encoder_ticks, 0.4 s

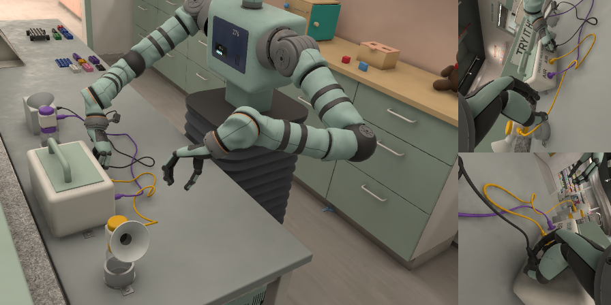R joints 55 16 -50 70 79 -63 -32, 529 52 39, 30 0 -95, 0 100 0, 1, tips 16 29 90, 16 48 92, 6 38 53. L joints 1 67 1 120 86 -60 -8, 433 345 152, 33 8 -94, -67 72 -17, 26, tips 12 -20 105, 18 -59 105, 4 -59 105. Torso joints 317. Base. Camera 836 1027 708, -53 -68 -51, -82 56 11
2670,2228,1484,2842,2949,1331,1687,1,16,29,90,16,48,92,6,38,53,2065,2806,2056,3414,3023,1369,1961,26,12,-20,105,18,-59,105,4,-59,105,317,0,0,2048

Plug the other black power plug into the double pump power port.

2663,2233,1480,2859,2932,1336,1695,1,16,28,90,16,48,92,6,38,53,2065,2806,2057,3415,3023,1369,1961,26,12,-20,105,18,-59,105,4,-59,105,317,0,0,2048
